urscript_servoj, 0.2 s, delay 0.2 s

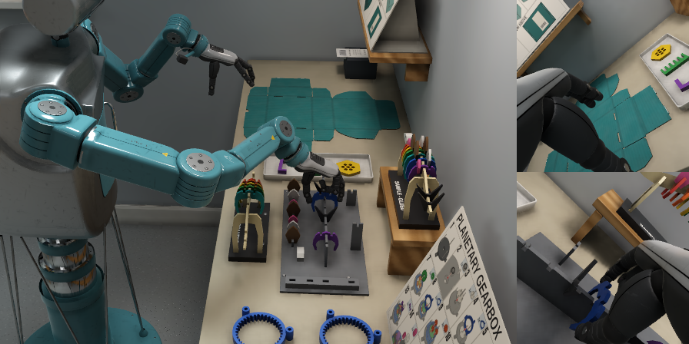R joints 79 17 -81 71 32 -69 71, 667 -104 71, 9 -2 -100, 98 -16 9, 39, tips 15 10 125, 15 84 126, 6 44 68. L joints 24 39 3 137 33 -96 26, 471 308 187, 21 0 -98, -98 0 -21, 96, tips 15 12 123, 21 -106 124, 4 -106 125. Torso joints 278. Base. Camera 360 -1424 1013, 9 84 -54, 99 -11 0
servoj([1.3838, 0.3014, -1.4188, 1.2384, 0.5588, -1.2082, 1.2402]) # right
rq_move(152) # right
set_thumb([0.015, 0.010, 0.125]) # right
set_index([0.015, 0.084, 0.126]) # right
set_middle([0.006, 0.044, 0.068]) # right
servoj([0.4185, 0.6734, 0.0452, 2.3839, 0.5827, -1.6802, 0.4464]) # left
rq_move(0) # left
set_thumb([0.015, 0.012, 0.123]) # left
set_index([0.021, -0.106, 0.124]) # left
set_middle([0.004, -0.106, 0.125]) # left
set_torso([0.278])
set_base([0.000, 0.000, 0.0000])

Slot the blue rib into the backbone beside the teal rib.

servoj([1.4702, 0.4499, -1.3799, 1.5549, 0.6505, -1.4064, 1.2650]) # right
rq_move(192) # right
set_thumb([0.015, 0.024, 0.124]) # right
set_index([0.016, 0.071, 0.125]) # right
set_middle([0.006, 0.044, 0.063]) # right
servoj([0.4203, 0.6738, 0.0441, 2.3847, 0.5822, -1.6821, 0.4468]) # left
